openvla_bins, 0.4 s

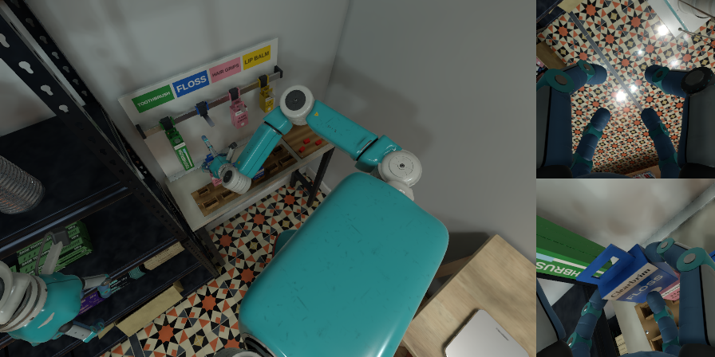R -205 -70 931, -51 -36 78, 27 79 54, 124, tips 0 -98 105, 31 0 124, 0 39 123, -31 0 123. L -296 213 404, -2 51 86, 66 -64 40, 48, tips 0 31 123, 30 0 124, 0 -30 124, -30 0 124. Base. Camera 976, 1 -52 -86

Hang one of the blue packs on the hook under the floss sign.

140 69 113 128 129 129 250 128 128 128 128 128 128 128 128 128 128 128 128 128 128 128 128 128 128 97 128 128 128 128 128 128 128 128 128 128 128 128 128 128 128
